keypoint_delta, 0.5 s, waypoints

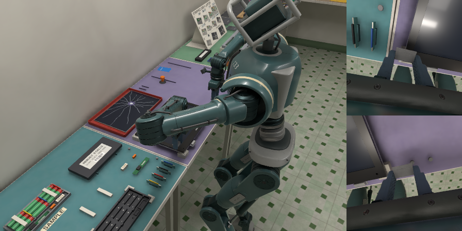R 218 860 1304, 0 100 1, 47 -1 88, 35. L 15 863 947, 0 100 0, 48 0 88, 35. Base. Camera 937, 0 60 80, 100 1 0

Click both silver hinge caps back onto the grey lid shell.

R472501396516499529483500468 L571501550485499471518500531
